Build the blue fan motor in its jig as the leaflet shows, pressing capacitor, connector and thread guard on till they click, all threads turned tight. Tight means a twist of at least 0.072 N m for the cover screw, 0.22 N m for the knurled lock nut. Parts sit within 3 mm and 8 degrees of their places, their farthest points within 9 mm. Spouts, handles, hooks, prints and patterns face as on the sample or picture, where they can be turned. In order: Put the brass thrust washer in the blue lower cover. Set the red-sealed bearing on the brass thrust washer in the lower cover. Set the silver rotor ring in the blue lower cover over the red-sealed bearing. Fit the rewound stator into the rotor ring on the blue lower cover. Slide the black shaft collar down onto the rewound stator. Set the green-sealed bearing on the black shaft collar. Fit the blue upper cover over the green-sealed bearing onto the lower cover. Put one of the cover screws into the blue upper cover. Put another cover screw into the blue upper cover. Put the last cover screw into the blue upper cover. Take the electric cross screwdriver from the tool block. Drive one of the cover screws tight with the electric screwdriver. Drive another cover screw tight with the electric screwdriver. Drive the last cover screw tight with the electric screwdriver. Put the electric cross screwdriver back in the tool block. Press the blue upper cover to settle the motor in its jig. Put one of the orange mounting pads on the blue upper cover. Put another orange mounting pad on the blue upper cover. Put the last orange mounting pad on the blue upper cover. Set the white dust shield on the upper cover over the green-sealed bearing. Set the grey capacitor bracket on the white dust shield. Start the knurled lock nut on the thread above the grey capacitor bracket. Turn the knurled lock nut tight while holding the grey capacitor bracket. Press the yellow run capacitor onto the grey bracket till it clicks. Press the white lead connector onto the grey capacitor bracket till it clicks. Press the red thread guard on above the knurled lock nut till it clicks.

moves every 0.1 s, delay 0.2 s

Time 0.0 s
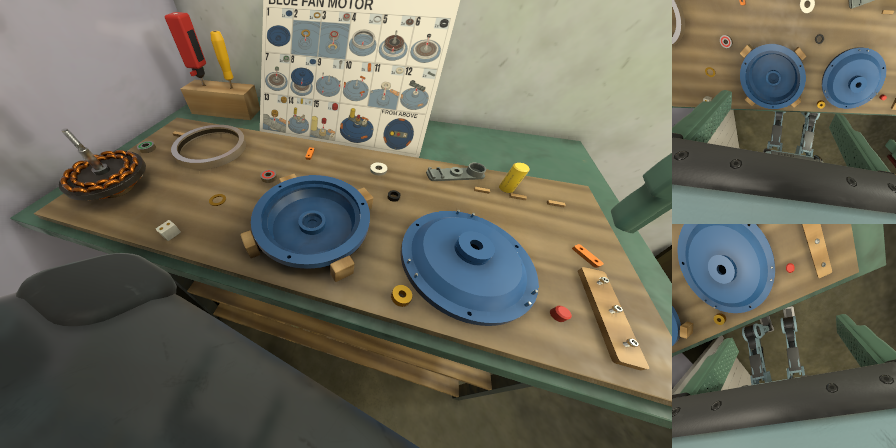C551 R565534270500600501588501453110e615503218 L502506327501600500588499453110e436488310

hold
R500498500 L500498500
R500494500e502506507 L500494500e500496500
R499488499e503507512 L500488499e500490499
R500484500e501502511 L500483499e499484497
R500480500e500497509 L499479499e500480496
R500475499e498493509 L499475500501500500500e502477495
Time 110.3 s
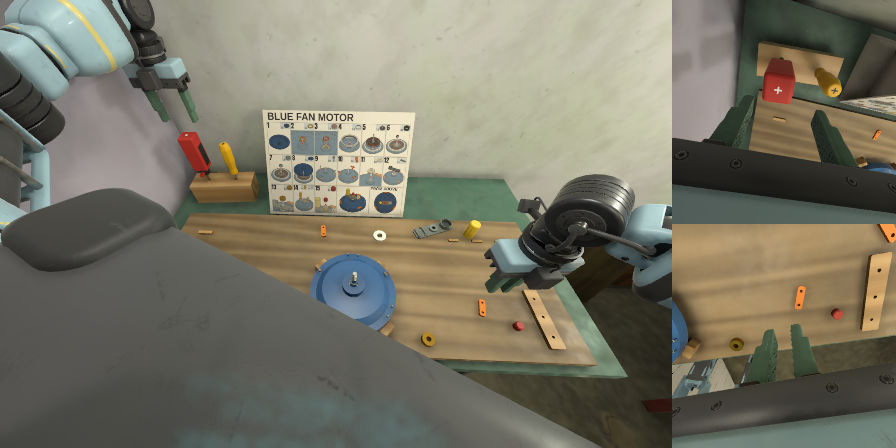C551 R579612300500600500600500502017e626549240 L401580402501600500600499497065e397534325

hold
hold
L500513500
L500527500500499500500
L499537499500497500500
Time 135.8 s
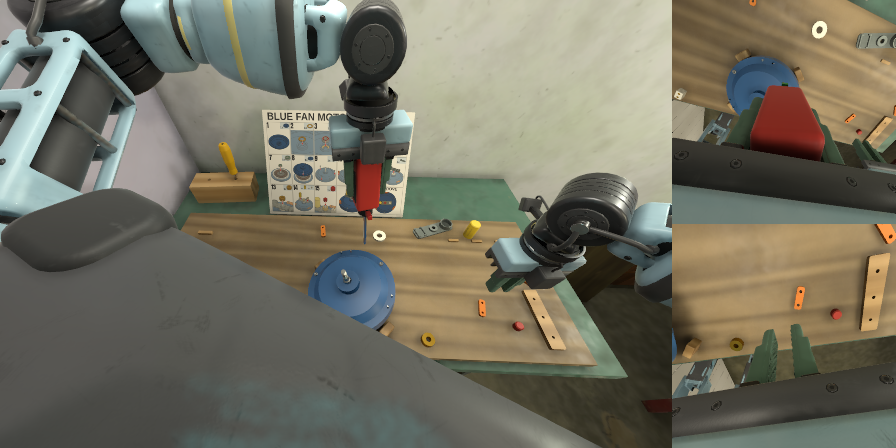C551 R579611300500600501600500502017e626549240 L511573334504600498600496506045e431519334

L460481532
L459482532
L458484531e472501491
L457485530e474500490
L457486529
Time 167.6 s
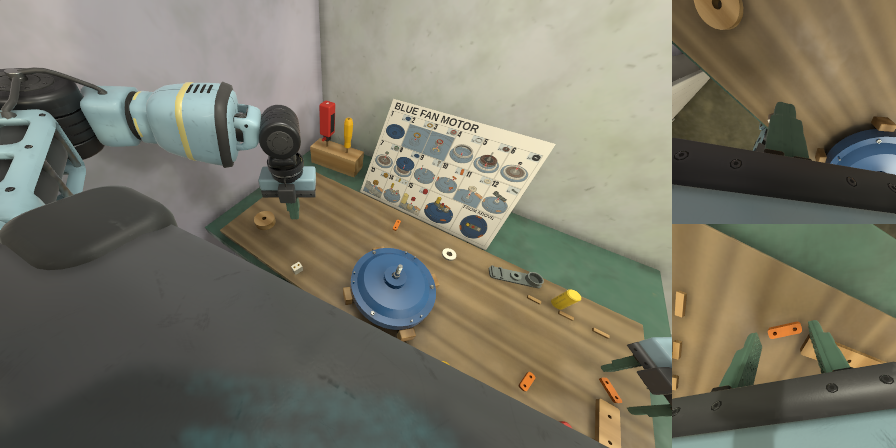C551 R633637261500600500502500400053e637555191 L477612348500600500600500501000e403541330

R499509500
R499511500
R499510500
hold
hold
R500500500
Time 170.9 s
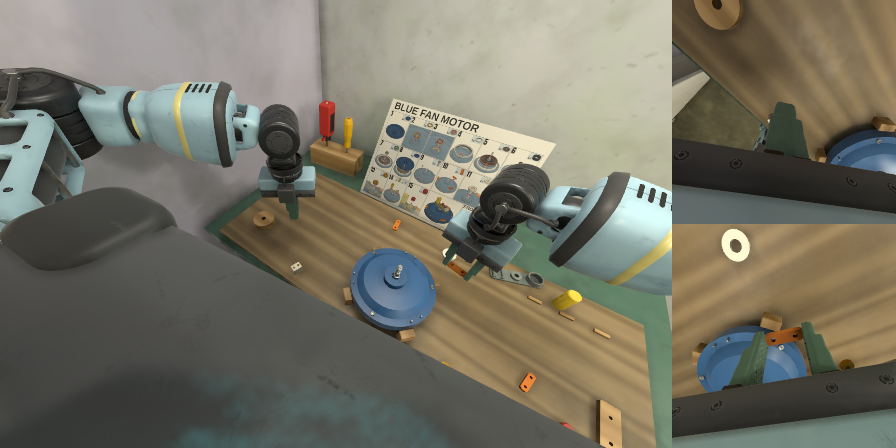C551 R566618316500600500567500426039e612554257 L477612348499600500600501501000e403541330

R471510522500492500500
R483514513500494500500
R494514505
R499509501
hold
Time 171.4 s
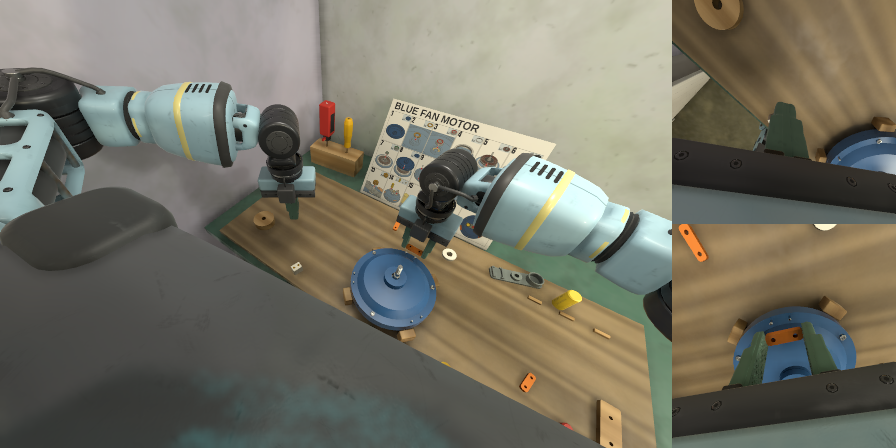C551 R549622330500600499579500439039e595557270 L477612348500600500600500501000e403541330

R501500500500500500500
hold
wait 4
R500500499
hold
hold
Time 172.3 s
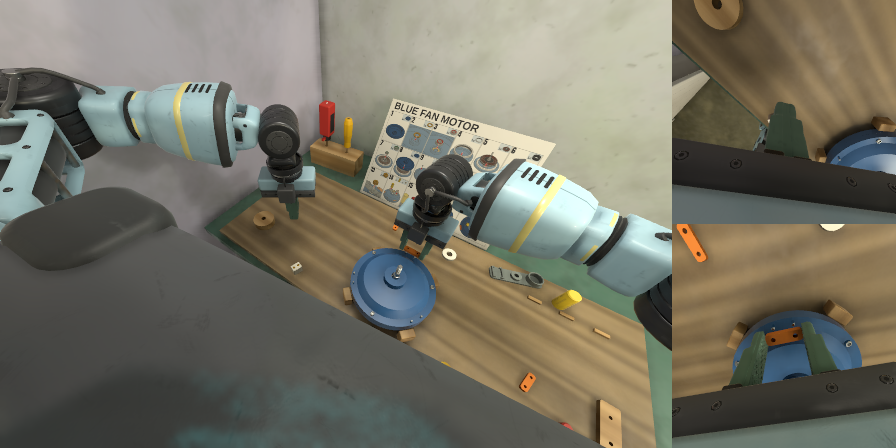C551 R549624330500600500580500439039e594558270 L477612348500600500600500501000e403541330

hold
R501504502
R502508503
R501510502
R500508501
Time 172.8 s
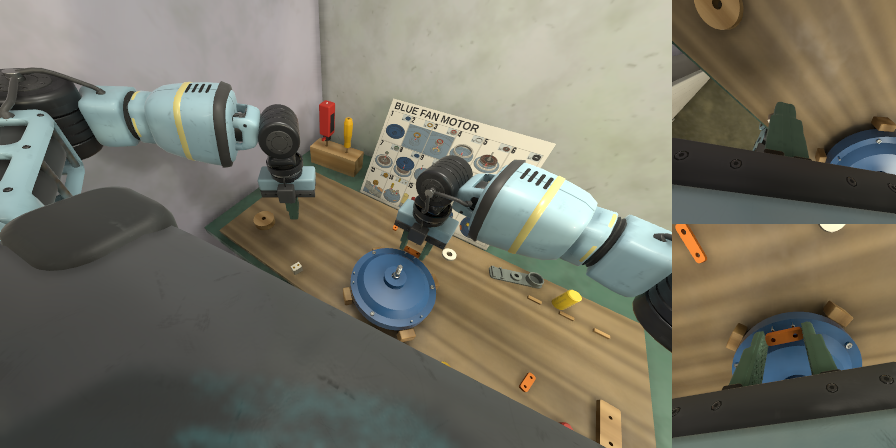C551 R549626330500600500580500439039e594559270 L477612348500600500600500501000e403541330

R500505500
R500504500
R500505500
R500505500
hold
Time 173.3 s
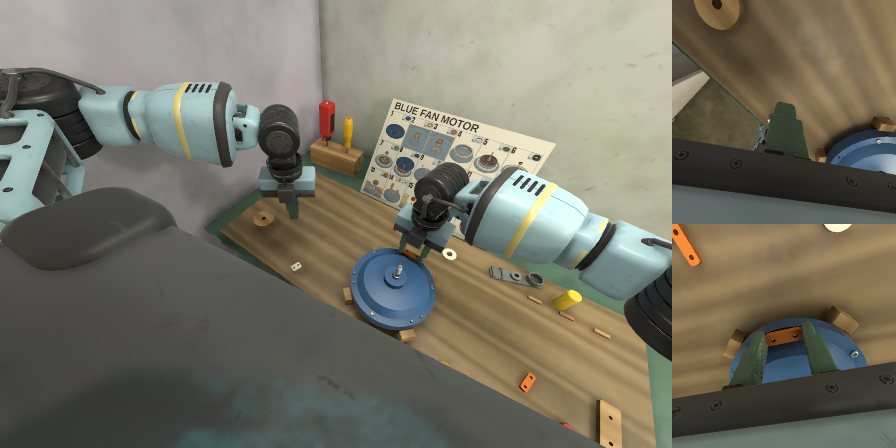C551 R549629331500600500580500439039e593560270 L477612348500600500600500501000e403541330

hold
R500500500500500500510 L507495502500506500540
R500499500500500500508 L514490503500512500540
R501492500 L519492505500516500540
R502485498500501500506 L522497506500517500534
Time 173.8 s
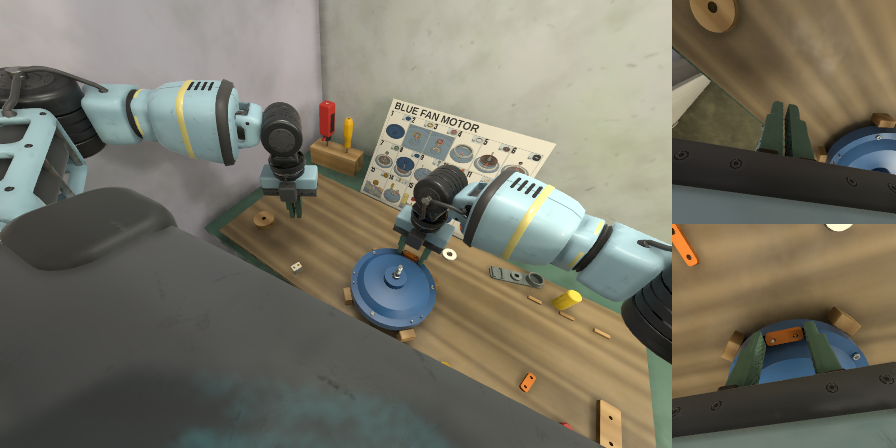C551 R549630331500600500580500439049e593561270 L479610348500600500600500494012e404541331

R505482493500507500500 L523500505500518500500
R510482486500514500500 L523502505500518500500
R515486481500518500500 L523504505500518500500
R517491478500518500500 L523504505500518500500e524499507
R517495477500518500500 L523505506500518500500e524499506
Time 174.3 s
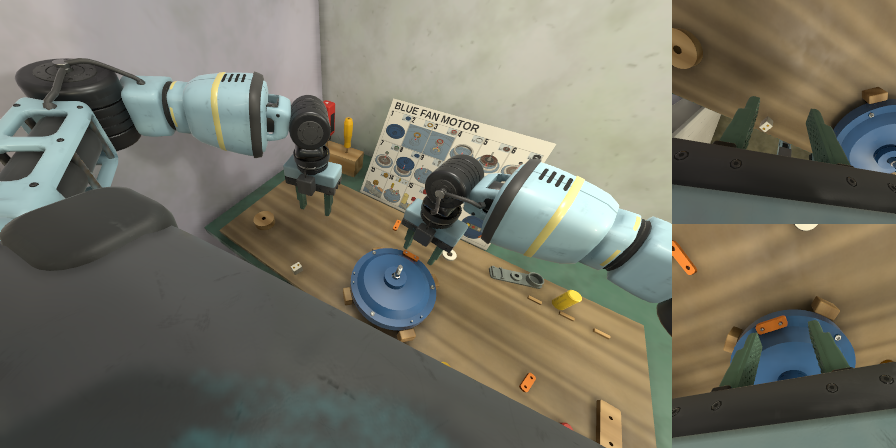C551 R552622326500600500570500429053e598557268 L491609351499600500592500462053e415540335

R517497477499518500500 L523505506500517499500e523501505
R517500477499518500500 L522506505500517500500
R517500477500517500500 L522506506500518500500
R517500477500517500500 L523506506500518500500
R517501477499518500500 L523506505500518500500
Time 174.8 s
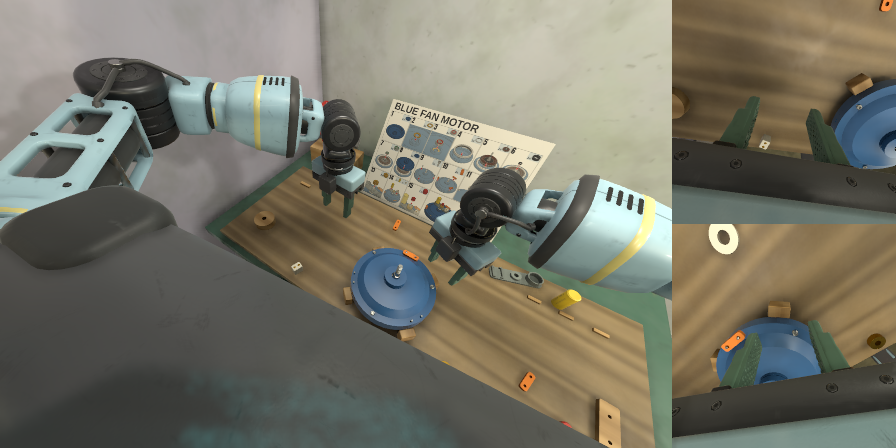C551 R562620314500600500541500409053e611556258 L504612354499600500574501433053e429541339

R517502477499518500500e518497480 L522506505500518499500
R518503476500518500500 L522507506500518499500
R518503476500518500500 L522508506500518500500
R517504477499517500500 L522507505500517500500
R517504477499517500500 L522508505500517500500e524504499
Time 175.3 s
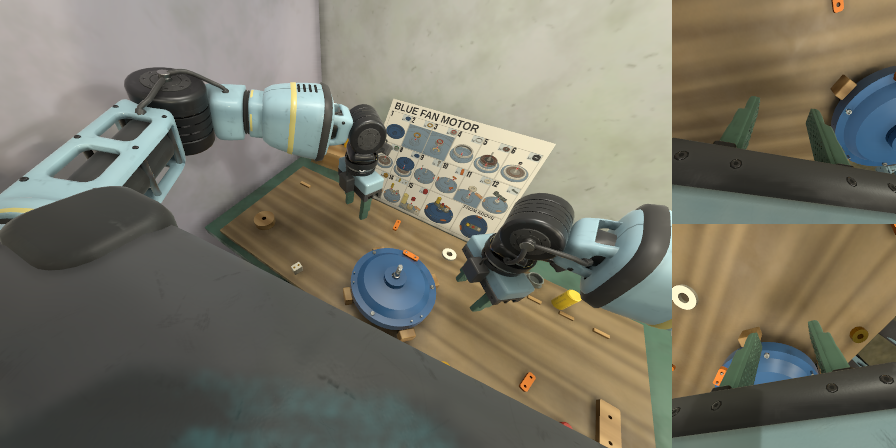C551 R572621299500600500505500400053e623555244 L518617358500600500543500410053e444545340

R517504477500518499500 L521509505500518500500e524504498
R517505477500518499500 L522509505500518499500
R517506477500517500500 L522509505500518499500
R517507477500518500500 L521510505500518500500
R517507477500518500500 L521510505501518500500
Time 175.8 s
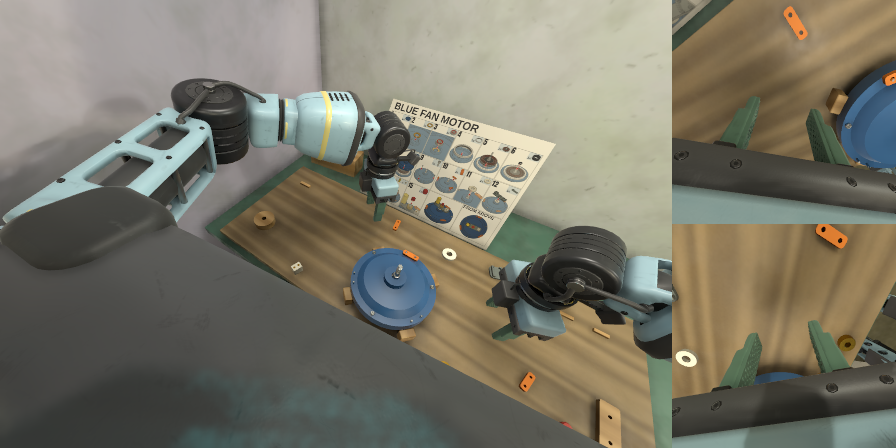C551 R581624286500600500471500404053e631556229 L530621360500600499511499401053e457549339

R517508477499517500500 L521510505501518500500
R516509478499517500500 L520511505500517500500
R516509479500518500500 L520512505500517500500
R516511478500518500500 L519514505500518499500
R515514479500518500500 L518515504500518499500
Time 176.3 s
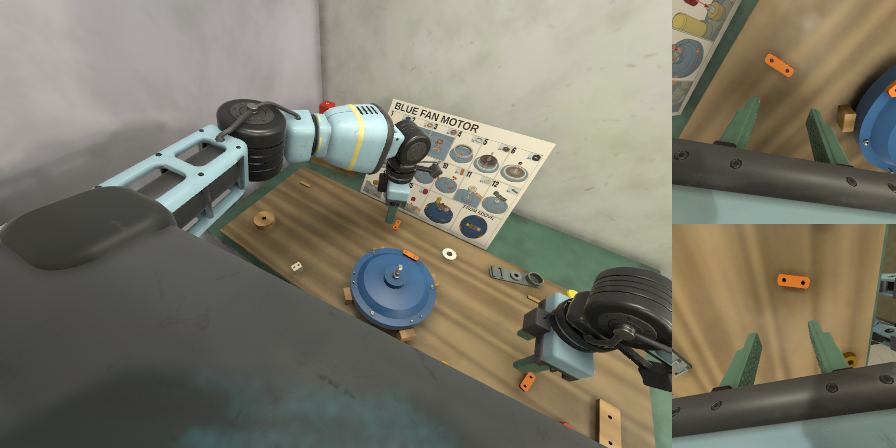C551 R590628273500600500440500420053e635558214 L541628363499600500477500403053e472555334

R512517482500517500500 L515517504500517500500
R507518490500511500500 L510517502500512500500
R503516496500505500500 L504515501501507500500
R501509500 L500509501
hold
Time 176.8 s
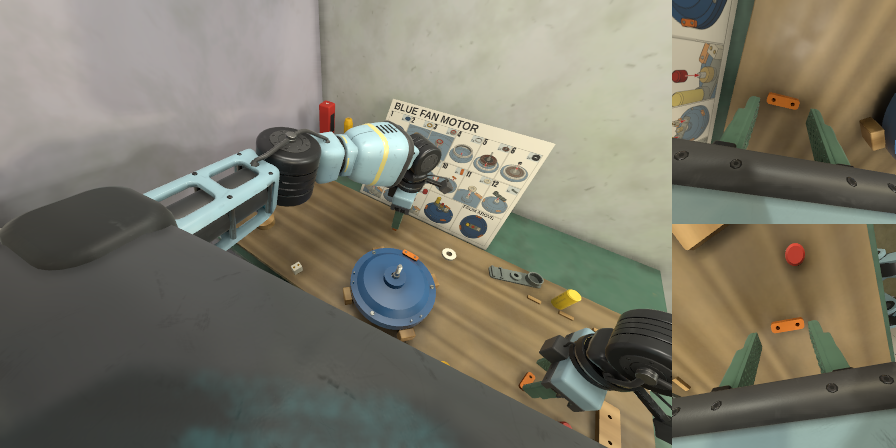C551 R595636266500600500423500436053e636560205 L548635364500600499453499412053e481561329

R499500500500500500500 L500500500
hold
R500500500
hold
L500502500
L500507500
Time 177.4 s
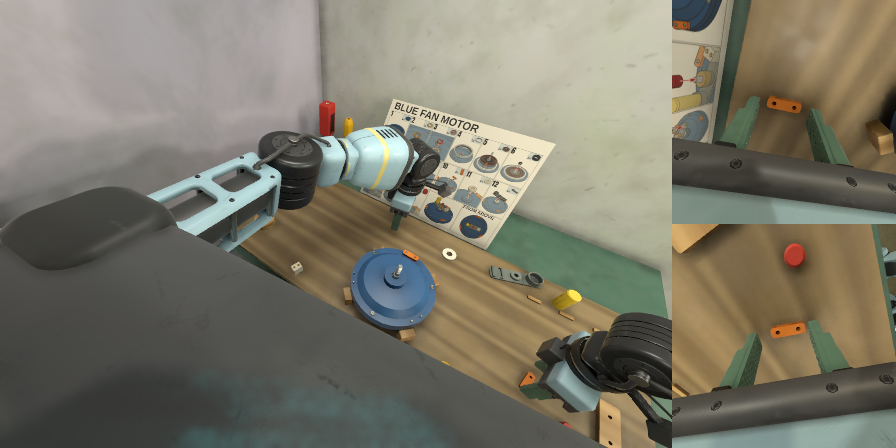C551 R595638266500600500422500437053e636561205 L548637365500600500452500412053e482562328

L500510500499501500500
L500510501
L500507501
hold
hold
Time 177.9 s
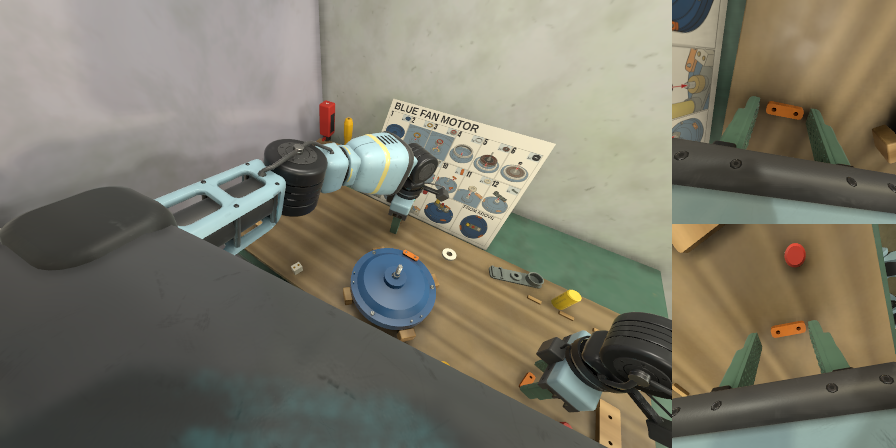C551 R595637266500600500422500437053e636561205 L548641365500600499451499413053e484565327

L500500500501500500482
hold
hold
hold
hold
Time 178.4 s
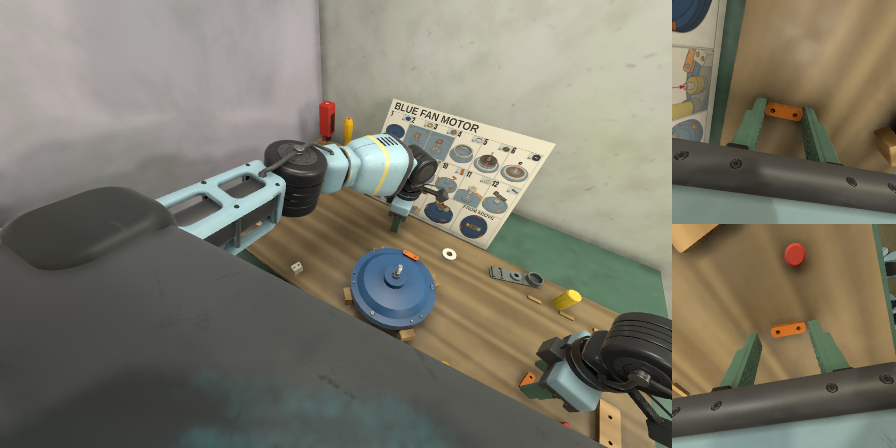C551 R595637266500600500422500437053e636561205 L548641365500600500451500413039e484565327

hold
L499491498e495491505
L497481496500498500500e487483511
Re501496502 L491474489500496500500
L485474479499494500500
L480472472499493500500
L476474466499493500500
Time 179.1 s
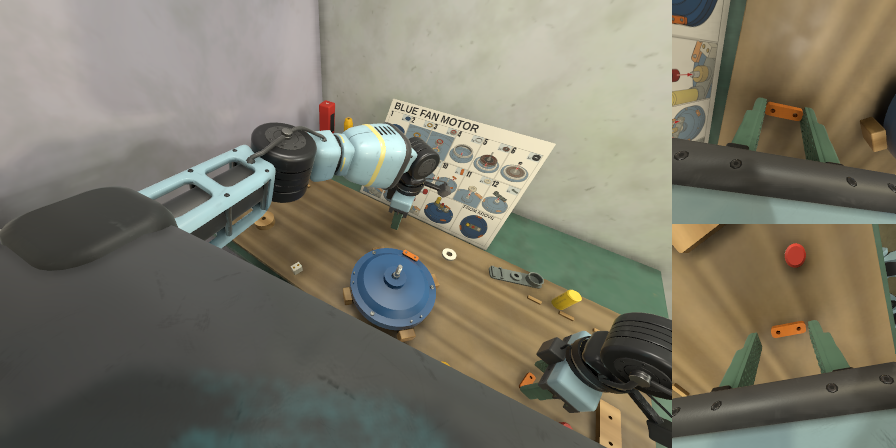C551 R595637265500600500422500437053e636561205 L546634362500600501454501411039e478559331

L474478463499492500500e464479511
L472480460500491500500
L471482458500492501500
L470486458499492501500
L470490458499491500500e474490502
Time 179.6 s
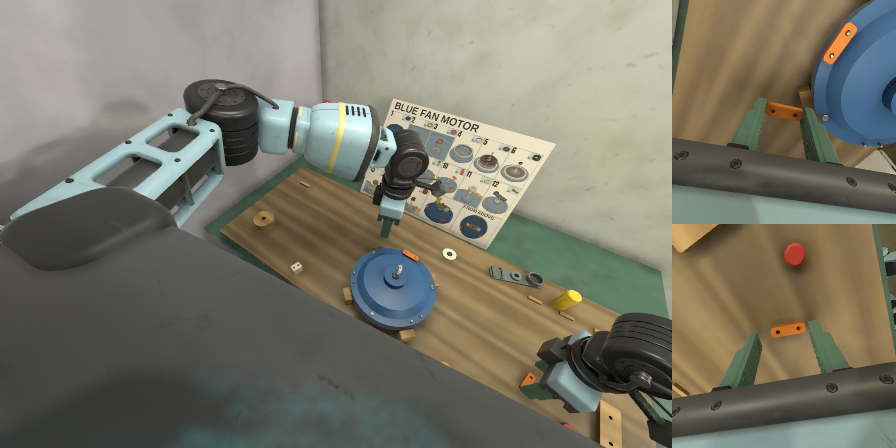C551 R595637265500600500422500437053e636560205 L532621344501600501467501405039e457547339

L470494456499491500500e476492501
L473501461499492500500e482498500
L477512468500493501500
L485518479500495501500
L494518490
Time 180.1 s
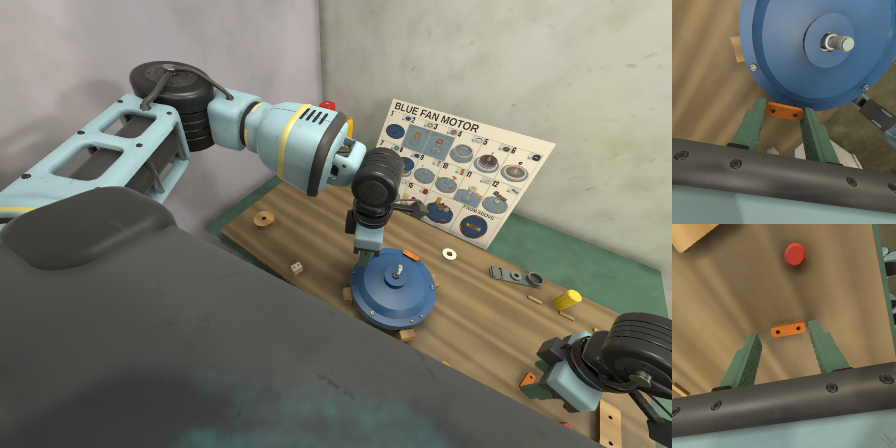C551 R595637266500600500422500437053e636560205 L515618319500600500484500401039e442544340

L499512498
L500506500
hold
hold
L500504500500499500500
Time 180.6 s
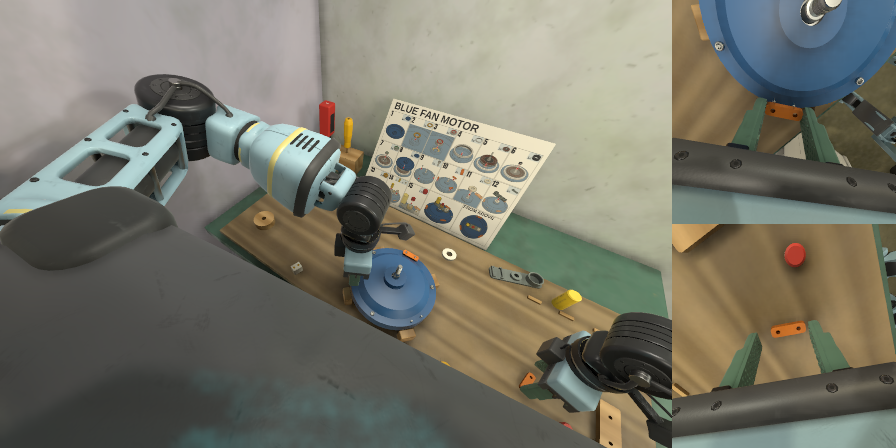C551 R595637266500600500422500437053e636560205 L512624315500600500487500401039e442547340

L500508500
L500509500
L500508500
L500506500
L500504500
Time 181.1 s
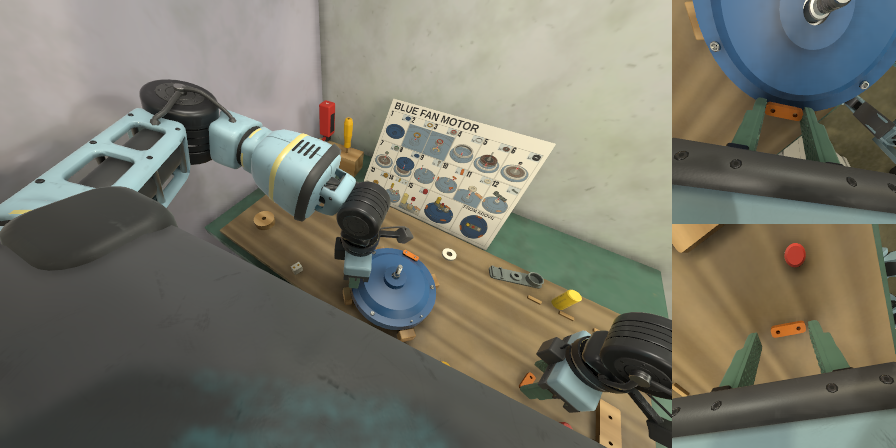C551 R595637266500600500422500437053e636560205 L512627315500600500488500401039e443549340

L500504501
L500505500
L500503500
hold
hold
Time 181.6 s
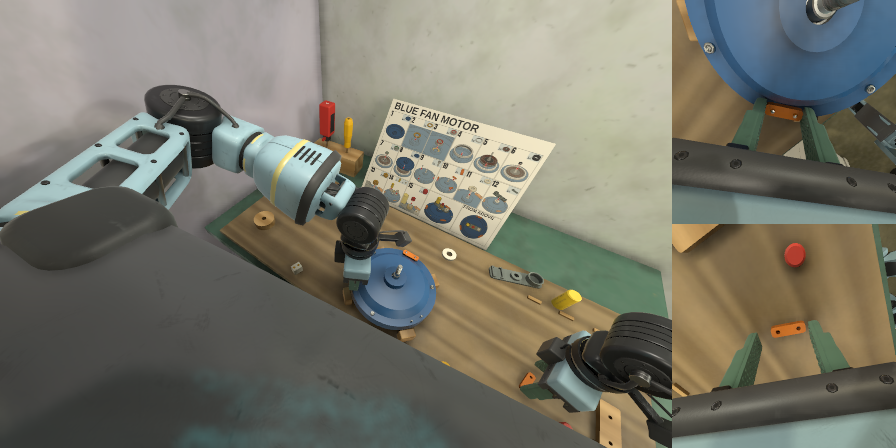C551 R595637266500600500422500437053e636560205 L512630315500600500488500401039e443550340

R498501499500502500500 L500500500500499500510
R497504498500503500500 L500500500500499500508
R497509499
R499512500
R500508500
hold
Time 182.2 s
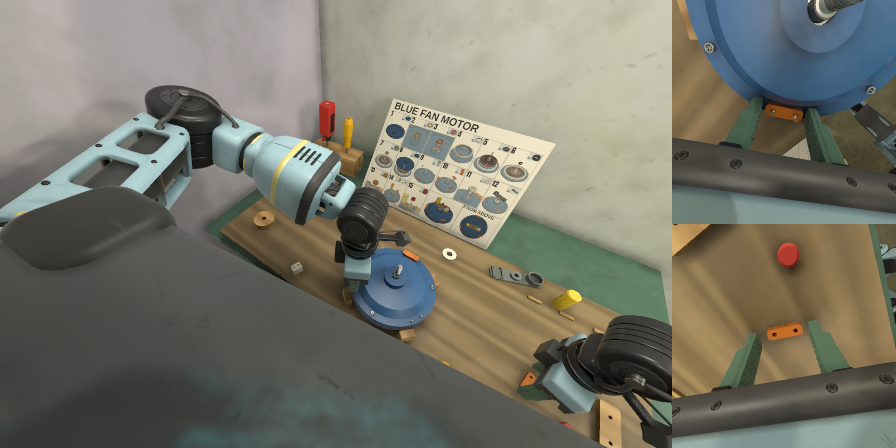C551 R594639265500600500421500439053e636561206 L512630315500600500489500401047e443551340

hold
R500500500500500500483
hold
hold
hold
hold
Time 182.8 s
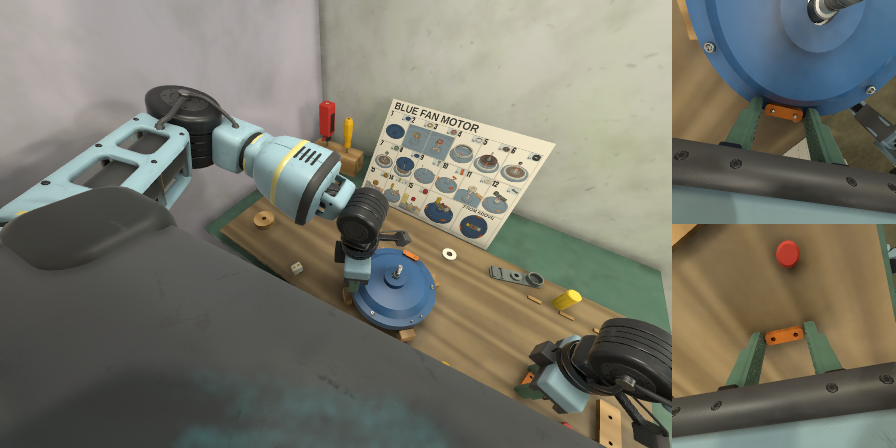C551 R594641265500600500421500439039e636562206 L512630315500600500489500401047e443551340

R500501500500501500496
hold
hold
R498492501 L500493500
R495483503500501500500 L499484501
R485476508500503500500 L493475507500495500500
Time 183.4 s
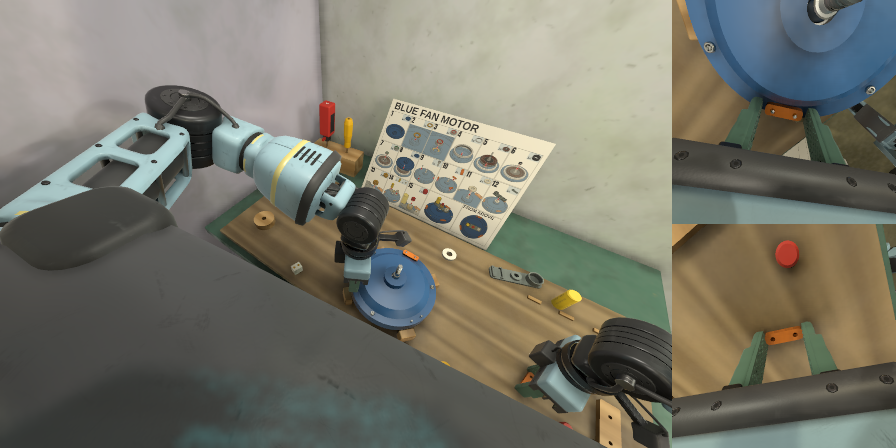C551 R594640265500600500420500440039e635562206 L512629315500600500489500401047e443550340

R474475513500504499500 L486471513500488500500e478481499
R466475517500505499500 L477470521500484500500e468480497
R462477520500505500500 L472471526500483500500e461483495
R460481521499505500500 L469475528500483500500e460488492
R459482522500506500500 L469476529500483500500
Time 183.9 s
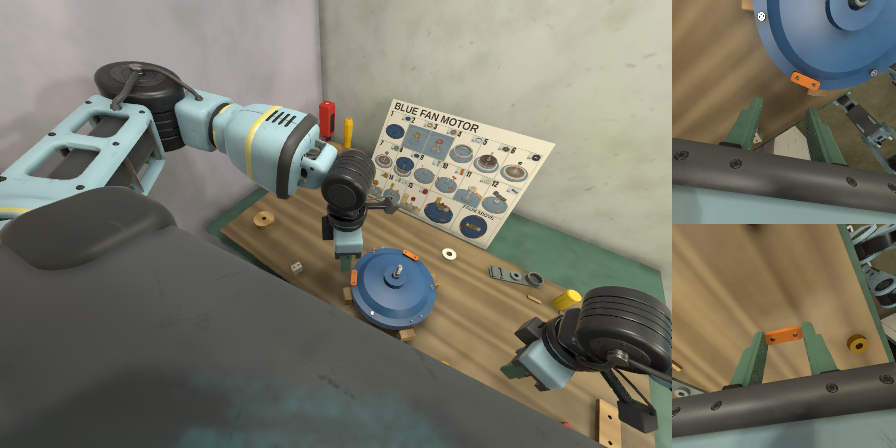C551 R580627273500600500416500446039e633560220 L503613324500600500511500401047e429541339

R458484522500506500500 L467478531500483500500
R457488521500505501500 L466481531500482500500
R457491522500505501500e473499543 L467484530500483500500
R457494522500506500500 L469488529500484501500
R464501519500505500500 L476497522500488501500
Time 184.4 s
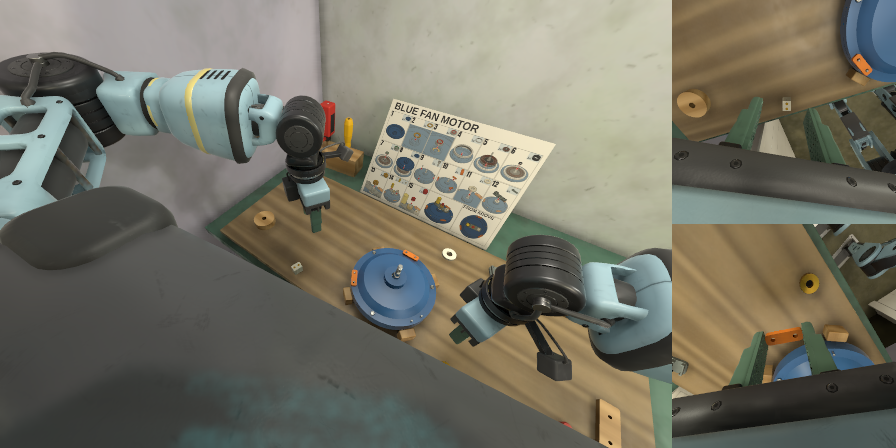C551 R557619286500600500410500456039e621560246 L485602341501600500543500410047e408538332

R472508515501504500500 L483503515500491500500
R485514508 L492504508500495500500
R495515502
R499509500500501501500
hold
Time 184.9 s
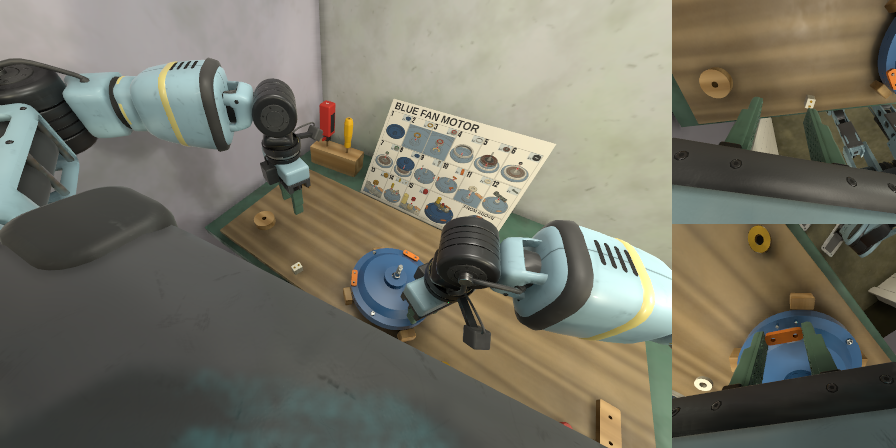C551 R544623292500600500408500461039e611563256 L477602349500600499555499417047e402539329

R500500500500500500500
hold
hold
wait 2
R500504499501499501500
R499508498502498502500
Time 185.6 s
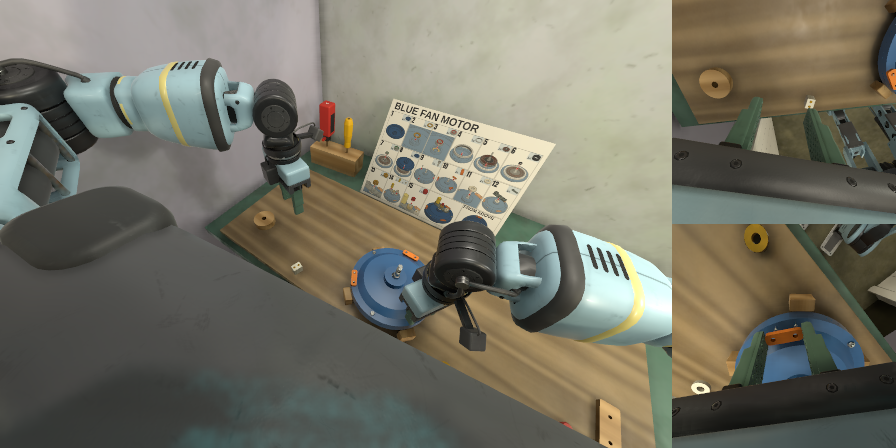C551 R544625292500600500408500462039e611565256 L477602349500600500555500417047e402539329

R499509498
R500508500
R500506500
R500504500
R500505500
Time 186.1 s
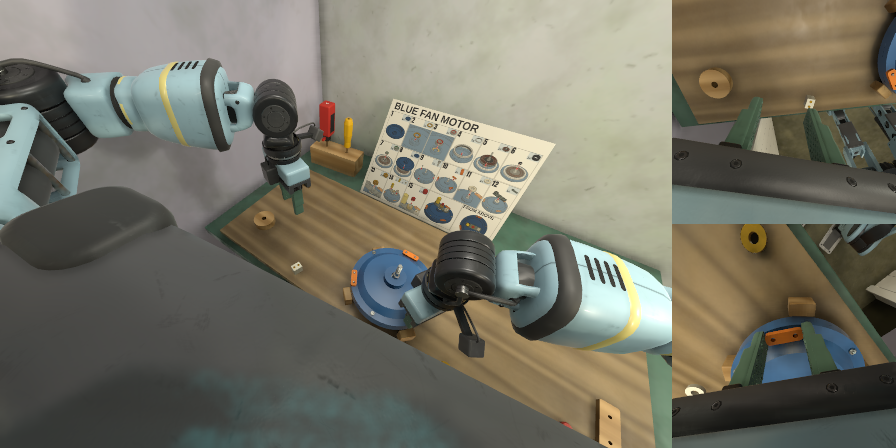C551 R544628292498600502408499460039e611567255 L477602348500600500555500417047e402539330

R500505500
hold
hold
R500500500500500500510
R500500500500500500508
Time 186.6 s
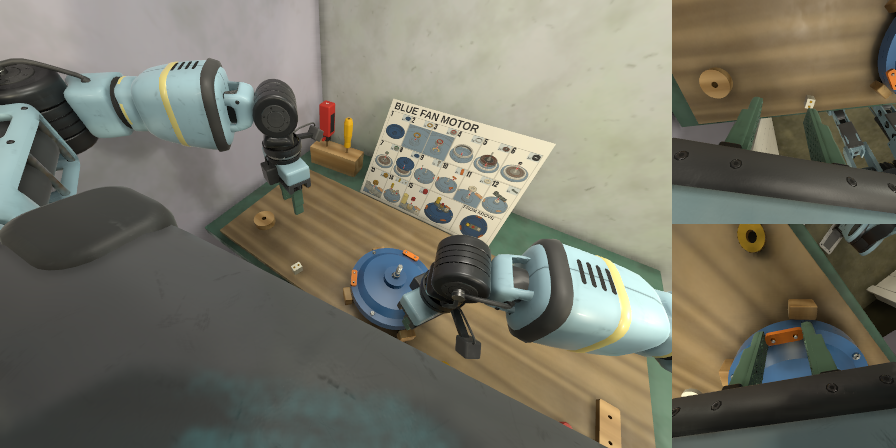C551 R544630292498600502408499460039e611568255 L477602348500600500555500417047e402539329

hold
hold
R500499500
R500493500
R501485501500501500503
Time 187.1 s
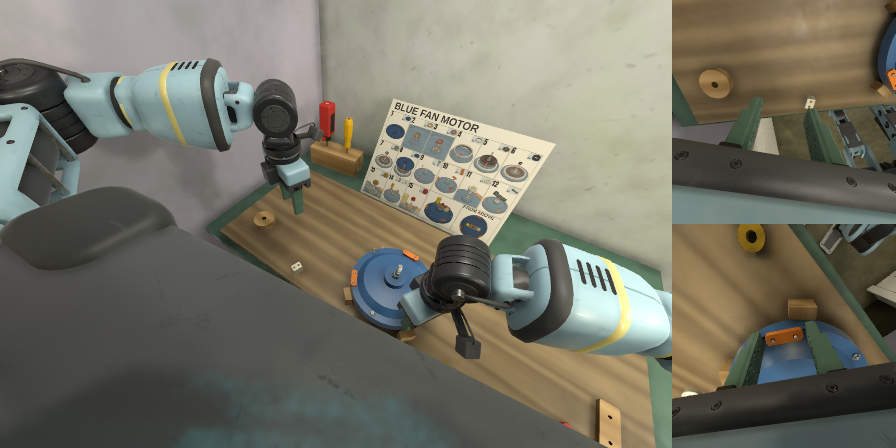C551 R544630292498600502408499460047e611568255 L477602348500600500555500417047e402539329

R506479508500505500500
R513477516499510500500
R520482526499514500500
R524489533499517500500
R526495536500517499500
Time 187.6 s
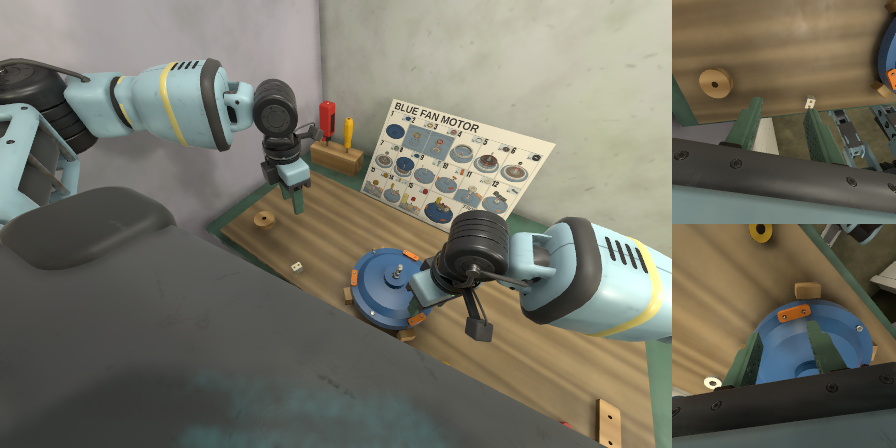C551 R549620299498600501404499473050e613563255 L477602349500600500555500417047e402539330

R527500536500517499500
R527503536500517500500
R527506536500517500500
R526509536500517499500
R525512535500517499500
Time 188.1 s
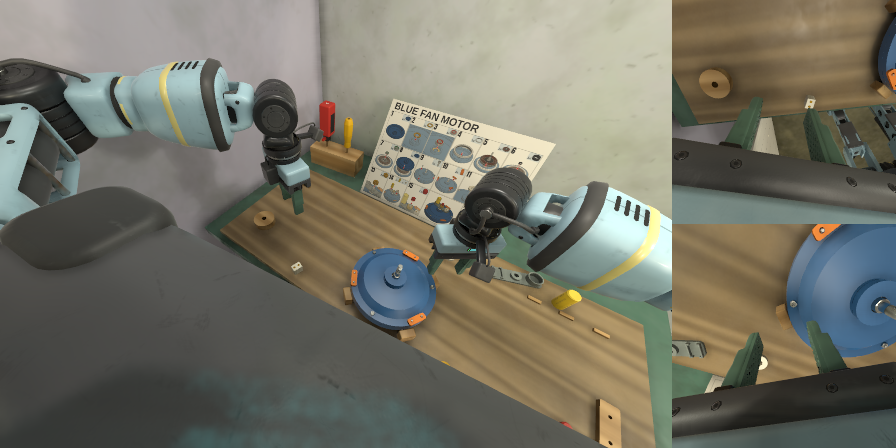C551 R564620318499600501400499506050e610562257 L477602348500600500555500417047e402539330

R524516534500517500500
R523520532500517500500
R519524526500515500500
R513526519500513499500
R507523510500508499500
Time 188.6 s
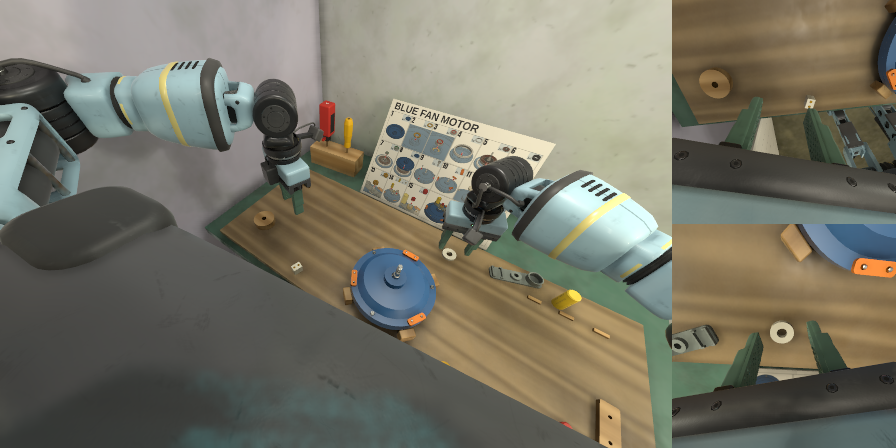C551 R578629336499600500407499537050e601565264 L477602348500600500555500417047e402539329

R502517503501504500500
R500509500
R500503500
hold
hold
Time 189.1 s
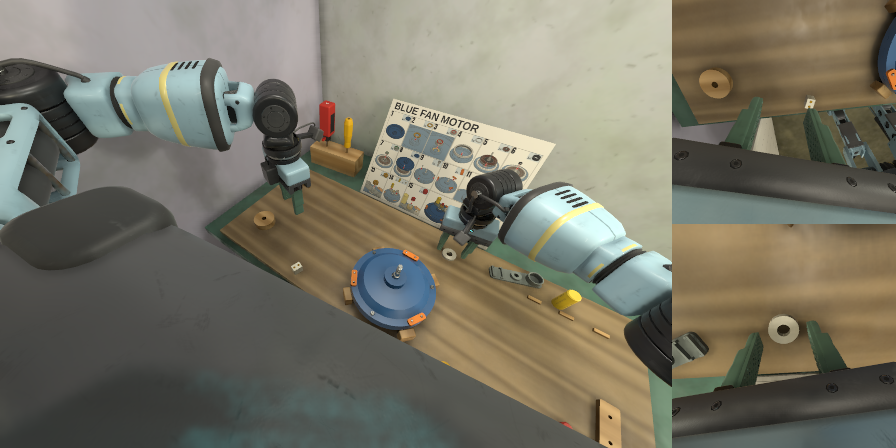C551 R580637338500600500411500545050e598569265 L477602348500600500555500417047e402539330

hold
R500505500
R501510500
R501511500
R501509501
R500505501
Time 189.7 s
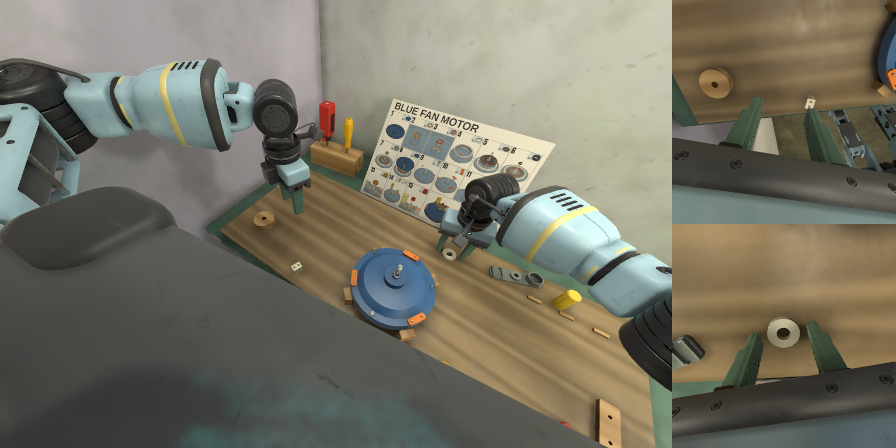C551 R580640338500600500411500545050e597570265 L477602348500600500555500417047e402539329

R500502500
R500501500500500500481
hold
hold
L500500500
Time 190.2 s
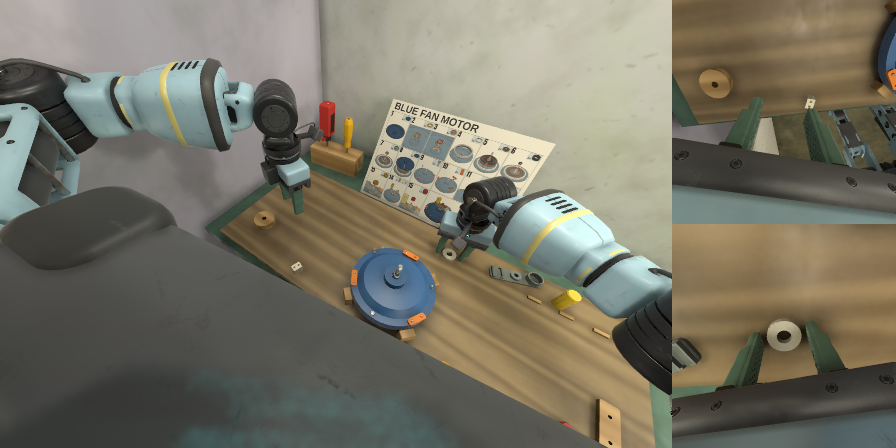C551 R580642339500600500411500545041e596571266 L477602349500600500555500417047e402539330

hold
hold
R499501500
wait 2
R498492499500501500500
R495482497500503500500
R488472493500507500500
R480468488499511500500
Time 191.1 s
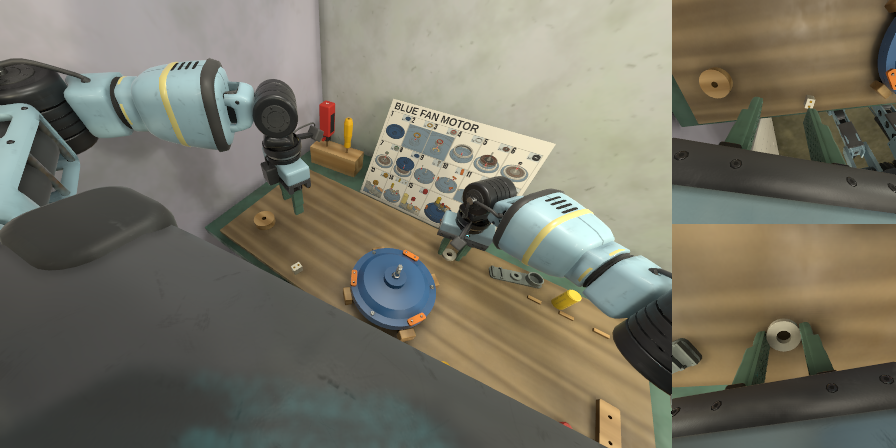C551 R580641338500600500411500545035e597571265 L477602348500600499555500417047e402539329

R473466484499513500500
R469466482499514500500e508484499
R467468480500515500500 Le501496500
R466470479500515500500
R466471479499514500500
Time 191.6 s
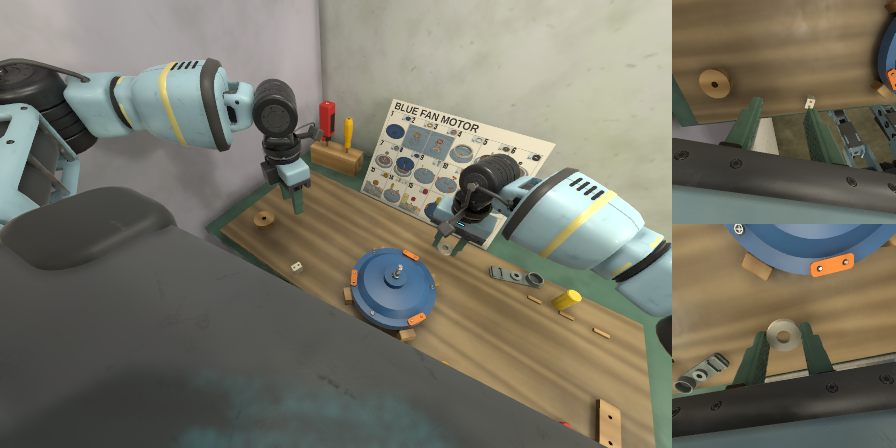C551 R566621330500600500424500565035e603561264 L477602348500600499555500417047e402539329

R463473479499514500500
R462475478499515500500
R462479478499514500500
R466488480500512500500
R472497483500511500500
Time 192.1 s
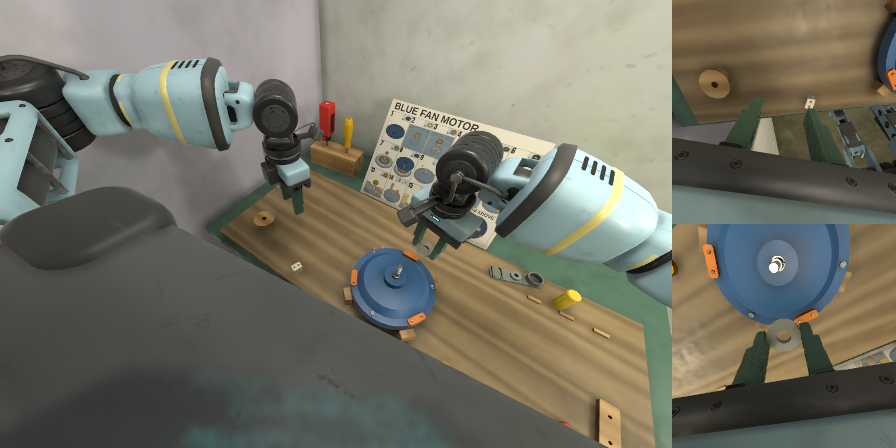C551 R547608320500600500442500582035e601557266 L477602348500600500555500417047e403538329

R484507490499507500500
R494512497499503501500
R499509500500501501500
hold
hold
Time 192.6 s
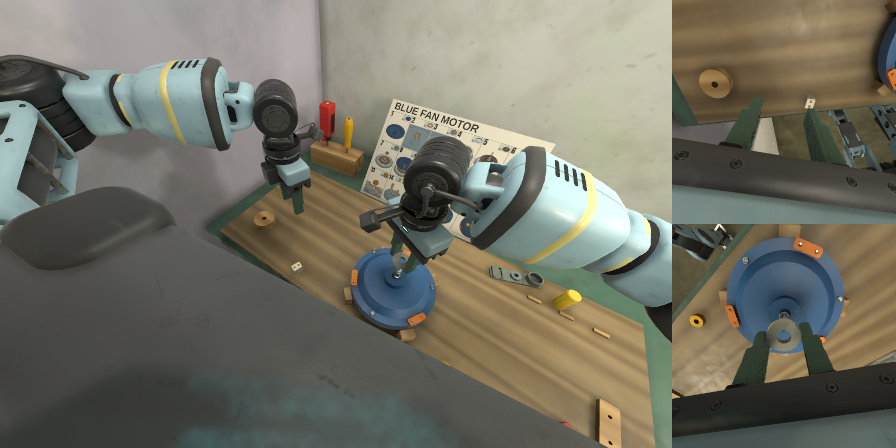C551 R535608313500600500457500590035e597559269 L477602348500600500555500417047e403538329

hold
R501504500
R503507500
R503508500
R501508500
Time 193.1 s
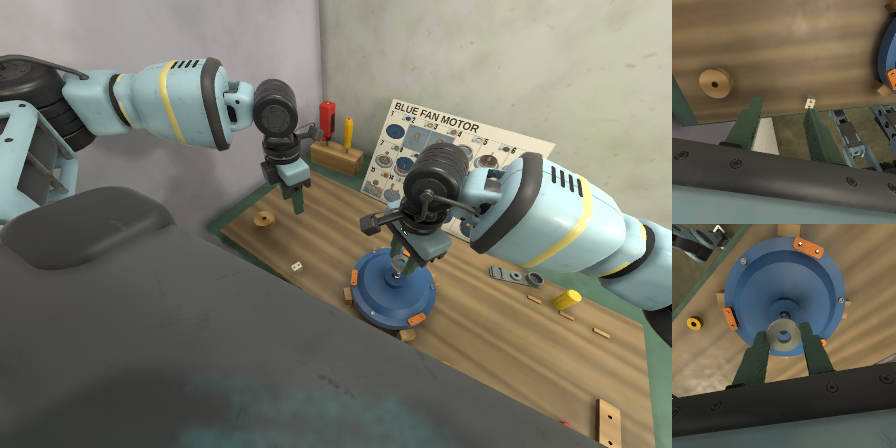C551 R536610313500600500456500590035e597560268 L477602348500600500555500417047e403538329

R499513500
R499519501
R500521501
R500520500
R500514500
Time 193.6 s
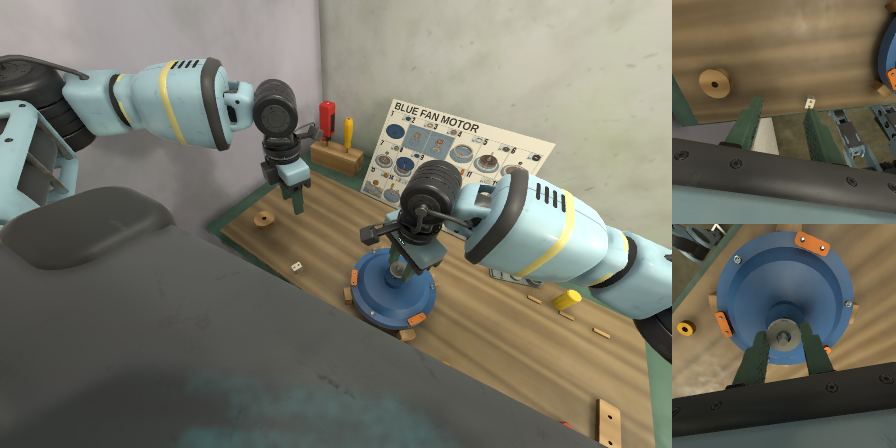C551 R536618313500600500456500590035e597564267 L477602348500600500555500417047e403538329

R500508500
hold
hold
hold
R500501500500500500510
